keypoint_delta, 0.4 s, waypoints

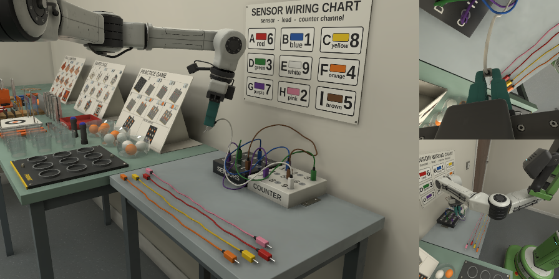R 0 246 1029, -25 97 3, -11 0 -99, 11. Base. Camera 418, 0 28 96, 100 0 0

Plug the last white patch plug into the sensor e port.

R547473485598504487610504508 B500500500
